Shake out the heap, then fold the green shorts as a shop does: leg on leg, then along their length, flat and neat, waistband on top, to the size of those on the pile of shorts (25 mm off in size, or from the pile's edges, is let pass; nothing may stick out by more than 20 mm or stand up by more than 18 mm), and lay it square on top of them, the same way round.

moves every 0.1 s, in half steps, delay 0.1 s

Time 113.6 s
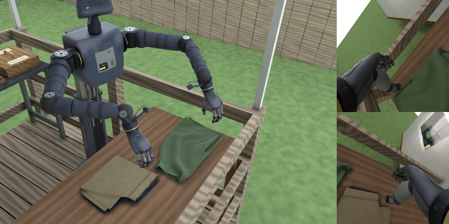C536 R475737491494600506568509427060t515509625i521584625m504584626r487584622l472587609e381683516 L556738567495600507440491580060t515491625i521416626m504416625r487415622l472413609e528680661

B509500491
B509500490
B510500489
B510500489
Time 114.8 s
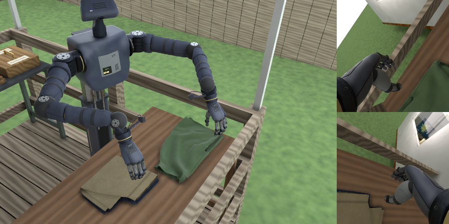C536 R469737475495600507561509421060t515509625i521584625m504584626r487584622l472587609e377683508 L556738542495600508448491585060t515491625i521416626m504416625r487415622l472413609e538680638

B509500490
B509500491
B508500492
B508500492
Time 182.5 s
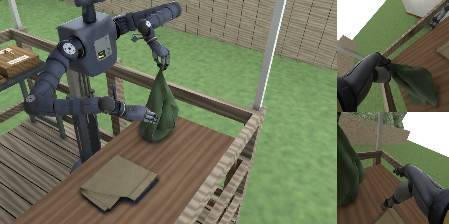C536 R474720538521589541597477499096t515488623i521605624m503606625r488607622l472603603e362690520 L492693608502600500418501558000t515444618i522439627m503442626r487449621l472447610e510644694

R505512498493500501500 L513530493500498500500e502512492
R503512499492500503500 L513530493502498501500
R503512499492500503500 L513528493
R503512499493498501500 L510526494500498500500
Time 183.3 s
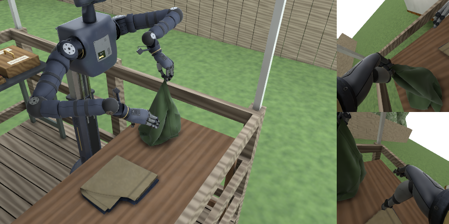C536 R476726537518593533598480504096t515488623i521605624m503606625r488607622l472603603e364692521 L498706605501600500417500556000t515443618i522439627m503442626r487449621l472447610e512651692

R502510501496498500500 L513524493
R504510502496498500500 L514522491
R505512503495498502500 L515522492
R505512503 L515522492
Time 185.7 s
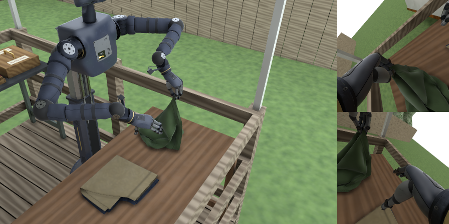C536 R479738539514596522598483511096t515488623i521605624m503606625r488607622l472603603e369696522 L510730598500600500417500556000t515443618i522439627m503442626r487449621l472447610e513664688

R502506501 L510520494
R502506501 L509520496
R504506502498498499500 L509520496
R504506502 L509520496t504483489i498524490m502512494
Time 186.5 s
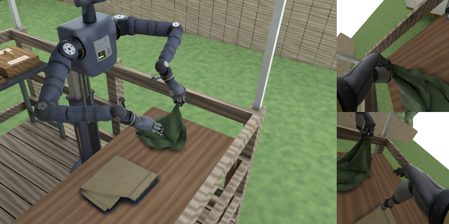C536 R480741539515597520597482513096t515488623i521605624m503606625r488607622l472603603e370698522 L514740596501600500417500556000t515445618i521439626m503441627r487449621l472447610e513670686

R504504502 L507520495
R502504501498500499500 L506518497
R502504501498498499500 L506518497e499506497
R502504501 L506518497e498508495
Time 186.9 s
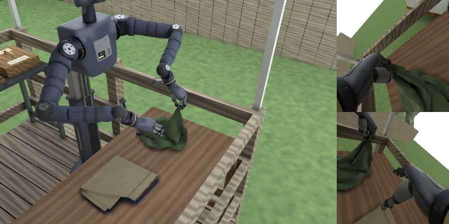C536 R480742539514597520597483515096t515488623i521605624m503606625r488607622l472603603e371699522 L516745595500600500417500556000t515445618i521439626m503441627r487449621l472447610e512673685

R502504501 L508518497e498510495
R502502501498498499500 L506518497
R502502501 L506516497
R502502501 L505516498
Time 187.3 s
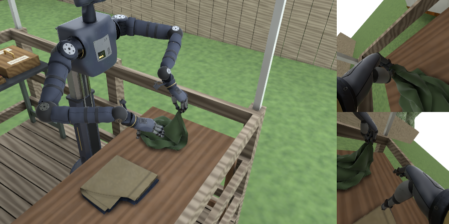C536 R481744539515597519597482516096t515488623i521605624m503606625r488607622l472603603e371699523 L517749594501600500417500556000t515445618i521439626m503441627r487449621l472447610e512675684

R499504502 L505516498
R499502502 L506516497
R502502501497498501500 L504516497
R502502501 L504514497
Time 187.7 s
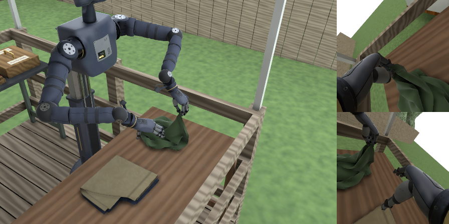C536 R481745539515597519597482516096t515488623i521605624m503606625r488607622l472603603e372700523 L519753594501600500417500556000t515445618i521439626m503441627r487449621l472447610e511677683

R502502501 L505514498
L505514498
R502500501498498499500 L504514497
R502502501 L504512497
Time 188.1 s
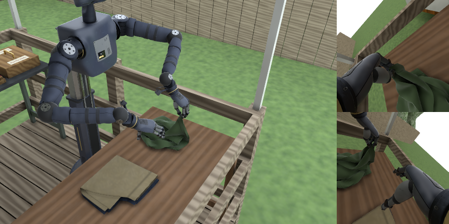C536 R481745539514597518597483517096t515488623i521605624m503606625r488607622l472603603e372700523 L520757593501600500417500556000t515445618i521439626m503441627r487449621l472447610e511680682

L504512497
R499502502 L505512498
L504512500
R502500501 L503510499e498504495
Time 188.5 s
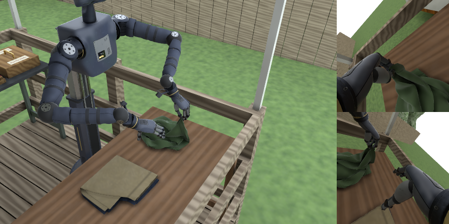C536 R482746539514597517597483518096t515488623i521605624m503606625r488607622l472603603e372700523 L521760592501600500417500556000t515445618i521439626m503441627r487449621l472447610e510682681

L501506498e499498493
R500498500
hold
hold
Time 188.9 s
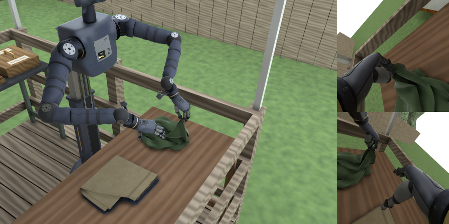C536 R482746539514597517597483518096t515488623i521605624m503606625r488607622l472603603e373701523 L521762592501600500417500556000t515445618i521439626m503441627r487449621l472447610e510681680

R497494501503500499500 L499490502500504500500
R497492501505502498500t500501500i500499500r500499500l500501499 L498482504498508499500
R498492499507506499500m501499500 L496476503498510499500
R496490498509506500500r500498500l500501500 L495472502497512501500
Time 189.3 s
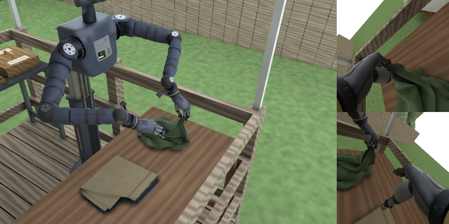C536 R481746540515597521597481516096t515489623i521602625m504606625r488606622l472601604e372700523 L521759593501600499420501560000t515445618i521439626m503441627r487449621l472447610e511680682

R496488498512506499500r500499500 L497470501497514501500
R496488498512508499500t500501501i500503499m500498500r500499500 L496468503498514499500
R496486498513508498500 L495464502496516498500
R495486497513508498500t500502501i500502499m500498500r500499500l500499501 L495464502496518500500
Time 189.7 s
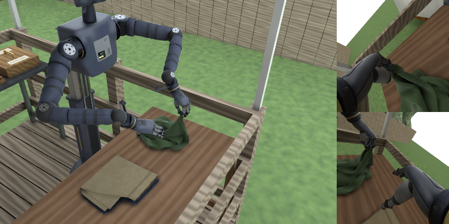C536 R481743539517594528597479509096t515489623i521601626m504604625r488605622l472603603e370700523 L520752593501600497427503568000t515445618i521439626m503441627r487449621l472447610e512676687

R494486499514508498500r500499500 L495460502496518500500
R495486497516510499500t500502501i500503499m500501500r500498500 L494458503496518500500e504472522
R495486497517510498500t500506502i500503499m500499500 L494456503496520500500e503470520
R495484497517510498500t500502500i500502499m500497500r500498500l500499500 L495454502496522500500e503468524
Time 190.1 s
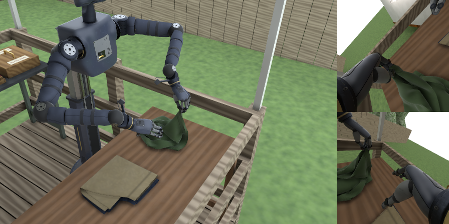C536 R480740539521590538597478499094t515492624i521600626m504604625r488603622l472601604e367699523 L519744593501600494438506578000t515445618i521439626m503441627r487449621l472447610e513670692

R494484499519512499500t500506502i500501500m500498500e486492497 L492452503496524500500e502468522
R492484498519512499500t500515502i500496501m500496500r500498500l500499500 L494450503496524498500
R492482498519512499500t500501500i500503499m500499500 L494450503496524498500
R492482498519512499500t500508501i500499500m500497500r500497500l499502499 L494450503494524499500t503492496i499518493m501509495
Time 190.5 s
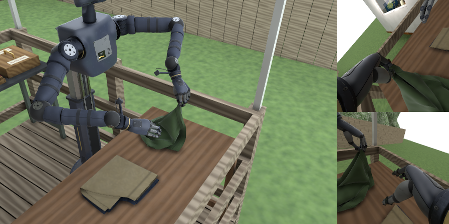C536 R478737539526584548597478487079t515503626i521596627m504600625r488601622l473597606e363698523 L517733594501600491453509588000t515445618i521439626m503441627r487449621l472447610e513663696

R494482499519512499500t500492498i500505498 L494446503494524499500t504488494i499521492m501511495
R494482499520512497500t500495498i500504498m500498500r500498500l499502499 L494446503496524500500t504484491i498523491m501512494
R492482498522512498500i500505498 L492448503496526500500t504481488i496524489m501513493e495462518
R493482496522512498500t500499499m500498500r500498500l499501500 L494448503496526500500t504477485i495526488m502513493
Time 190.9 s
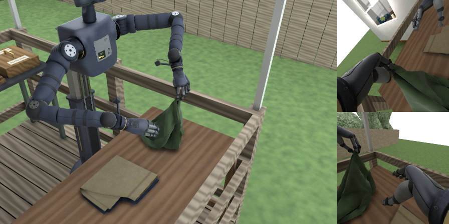C536 R477733539532575557595479475085t515497624i520595627m504598625r488598622l473596607e360697523 L515723594499599487470513595000t517445618i525441626m503443626r487449621l472447610e513656701

R493482496520512497500 L494444503496526500500t504476483
R492484498519512499500t500502500m500497500r500497500l499500500 L494446503494526499500i493526488
R493484501521512499500t500506501i501506499m500499500 L494446503494526499500
R493482501522512498500t500517501i501500500m500496500 L494448503496524500500t504477484
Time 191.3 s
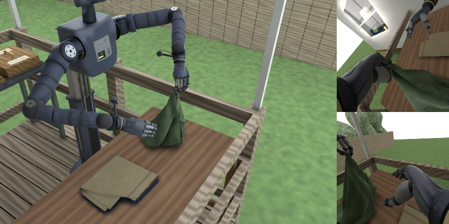C536 R476729539539565565591483463082t515499624i521596627m504596625r488596622l472596607e356696524 L514711594497598483489517598000t517444618i524440626m504444625r487449621l472447610e512653705

R494484499520512497500t500501500i500500498m500498500r500499500 L494448503496524500500
R492484498519512499500t500503500i499500500r500498500l501499501 L494450503495524497500e500506509
R492484498517510498500t500510500i500496501m500495500 L494452503495524497500e500504504
R494484499517510498500t500497500i500498499m500498500r500498500l501498501 L494452503496522500500e501504498
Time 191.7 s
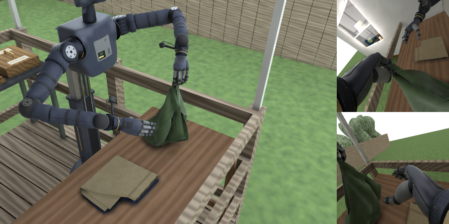C536 R475726538546555570587487453072t515507625i521597627m504593625r488594622l473595607e352695524 L513701595495598480507520598000t517444618i524440626m504444625r487449621l472447610e512654707

R494486499516510499500i500498499 L495454502496522500500
R493486501516510499500t500491499i500498498r500498500l499500500 L495456502496520500500
R495488502516510499500t500497499 L495460502498518499500
R496488500514508498500i500498500m500499500l500499500 L495462502498518499500
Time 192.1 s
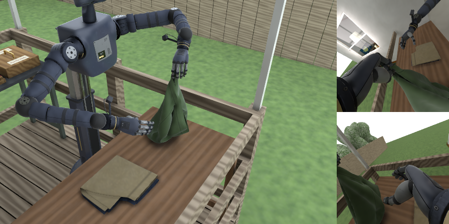C536 R474723538552546572583493445074t515503624i521592625m504591625r488592622l472593608e350693524 L511692595493597478522523595000t517444618i524440626m504445625r487449621l472447610e512655706

R496488500513508498500t500503500m500498500r499499500 L495464502496518500500
R496488500513508498500t500509501i500497501m500496500r499499500 L496468503496516500500
R496490500510506498500t500503500i500499500m500499500 L496470503498514499500
R496490500509506500500t500507500i500496500m500499500r500499500l500499501 L496472503498512499500
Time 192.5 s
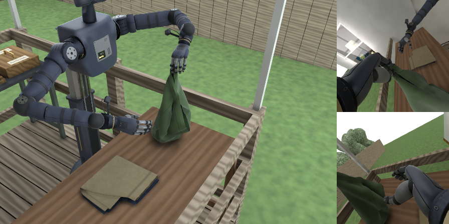C536 R473721538556538573580497440066t515508625i521590626m504588625r487591622l473592608e347692525 L510685596491597477533525591000t517444618i524440626m504445625r487449621l472447610e512655705

R496492500509504500500t500496500i500499500m500501500l500497501 L497474501498510499500
R497492501507504499500t500496500l500498501 L497478501498510499500
R499494502i500501500l499500500 L497484501
Rl500501500
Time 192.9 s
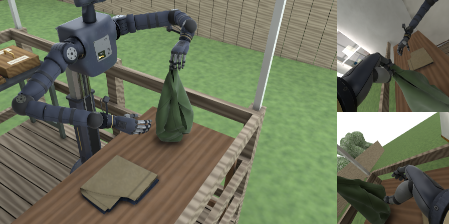C536 R472719538559535573578500438069t515505625i521589626m504589625r487590622l472591609e346691525 L510681596489597476539526588000t517444618i524440626m504445625r487449621l472447610e512655703

Rl500501500
hold
R500498500501500498500
hold
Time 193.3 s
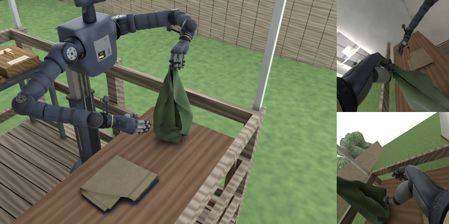C536 R472719538559534573578499438069t515505625i521589626m504589625r487590622l472591609e346692525 L510681596489597476539526588000t517444618i524440626m504445625r487449621l472447610e512655703

hold
hold
hold
hold
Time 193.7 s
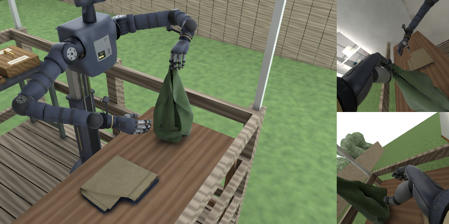C536 R472719538559534573578499438069t515505625i521589626m504589625r487590622l472591609e346692525 L510681596490597476539526588000t517444618i524440626m504445625r487449621l472447610e512655703

hold
hold
hold
hold
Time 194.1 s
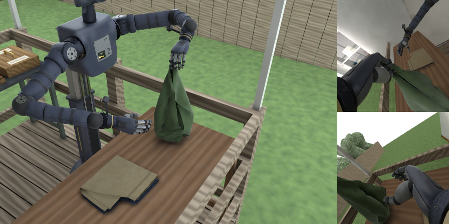C536 R472719538559534573578499438069t515505625i521589626m504589625r487590622l472591609e346692525 L510681596490597476539526588000t517444618i524440626m504445625r487449621l472447610e512655703

hold
hold
hold
hold
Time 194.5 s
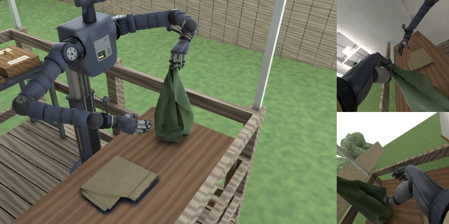C536 R472719538559534573578499438069t515505625i521589626m504589625r487590622l472591609e346692525 L510681596490597476539526588000t517444618i524440626m504445625r487449621l472447610e512655703

hold
hold
hold
hold
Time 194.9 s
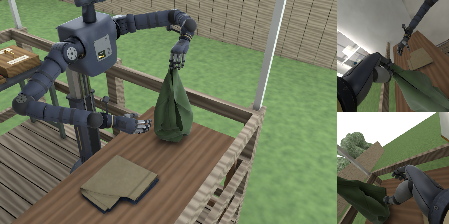C536 R472719538559534573578499438069t515505625i521589626m504589625r487590622l472591609e346692525 L510681596490597476539526588000t517444618i524440626m504445625r487449621l472447610e512655703

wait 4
R504496502499496502500i500502500r500499500 L499496502500502500500
R510494503499494502500t500504500i500499500m500499500l499500500 L497496501500506500500
R514492503500492500500t500501500r500499500l499500500 L497498501499508502500
R519492503500490500500t500507500m500498500r500499500l500499500 L499498502499508502500e500500496
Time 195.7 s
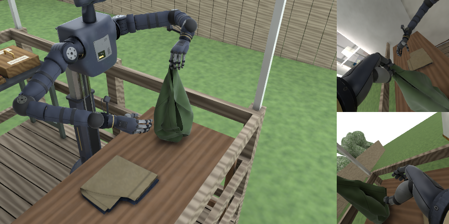C536 R474719539556535575580500440068t515506625i521590626m504589625r487590622l472590609e349694525 L510681596489597477541526587000t517444618i524440626m504445625r487449621l472447610e512656703

R521492504497488501500t500499500m500499500r500499500l500501500 L498496504500508500500
R521490504497488501500t500505500i500499500m500498500r500498500l500501500 L496494503500510500500
R522488505498486499500t500511500i500494500m500496500 L495496502499512502500
R527490505500484500500t500499500i500502500m499500500r500498500l500500499 L495498502499512502500
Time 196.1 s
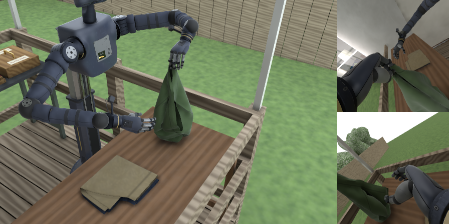C536 R478717539549536579585499448063t515510625i521588626m504587625r487588622l472589609e356698524 L509681596487596477547526584000t517444618i524440626m504445625r487449621l472447610e513656701

R529490506499484502500i500499500m499500500l500499500 L494496503497514501500
R529488506497484501500t500494500i500500499m499500500r500498500l500499500 L495496504497514501500
R530486507497482501500m500499500 L495498504500514500500
R532486508497482501500m500498500r500498500l500499500e556506497 L494496503500514500500
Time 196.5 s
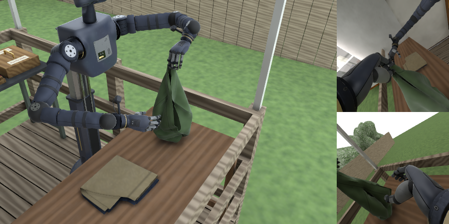C536 R484716541538537585591499459062t515509625i521586625m503586625r487586622l472588609e366702524 L508681597484596477555528579000t517444618i524440626m504445625r487449621l472447610e513658699

R533486506497482501500t500502500i500499501l500499500 L495496502499516502500
R533486506497482501500t500510499i500495500m500497499r500498500l500498500 L495498502499516502500
R535488507497482501500t500502500i500497500m500499500r500499500 L494498503499516502500
R535486507497480501500t500512499i500491500m501495500r500498500l500498500 L495496504499516502500
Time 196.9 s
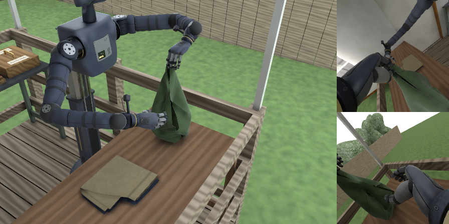C536 R491713543526538589596499473054t515514624i521583625m504583625r487584622l472586609e379702524 L507682597480596479564529572000t517444618i524440626m504445625r487449621l472447610e513659696

R532486508497480501500t500497500i501500500m500499500l500499500 L494496503500514500500
R532486508497482501500m500499500r500498500l500499500 L494496503500514500500m501510495
R530486507497482501500t500494500i500503500 L494496503499514502500
R530488507498484499500t500498500m500499500l500499500 L494496503499514502500
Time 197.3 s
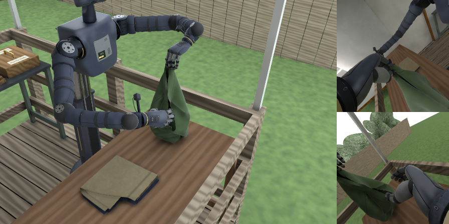C536 R498711544512540591599500487053t515513624i521581625m504582625r487583622l472585609e394701526 L505681598478596481571529564000t517444618i524440626m504445625r487449621l472447610e513660693

R530490507498484499500i500499500r500499500l500499500 L495498502500514500500
R526490507497484501500t500501500m501500500r500499500l500499500 L496496503500512500500
R524488506497486501500t500506500i500497500m500499500r500499500l500499500 L496496503499512502500e498496490
R522488505499488502500t500501500i500499500m500500501r500499500l500499500 L495496502499512502500
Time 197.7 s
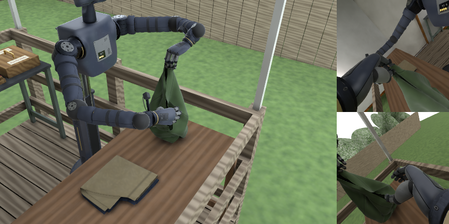C536 R504709545500541591600500500053t515513624i521581625m504581625r487582622l473583609e407698529 L504682599475595483577530557000t517444618i524440626m504445624r487449621l472447610e513660690

R520490506499488502500t500506500i500497500m500498500r500499500 L495496502500510500500
R518492505498490499500t500499500i500499500m500499500r500499500l500499500 L496496503500508500500
R516492504498492499500i499500500r500499500 L496496503500506500500
R513492505497492501500i500501500 L497496501498506499500
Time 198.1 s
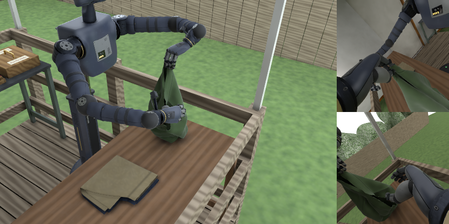C536 R508708546493542591600500508047t515516624i521578625m504580625r487581622l473582609e416694532 L504682599474595484580531551000t517444618i524440626m504445624r487449621l472447610e513660688

L497496501
hold
hold
hold
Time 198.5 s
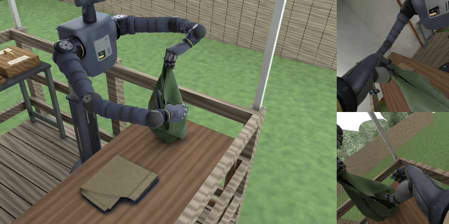C536 R509707547490543590599501511049t515515624i521579625m504580625r488580622l473582609e418693533 L503682599474595484581531549000t517444618i524440626m504445624r487449621l472447610e513661687

hold
hold
hold
hold
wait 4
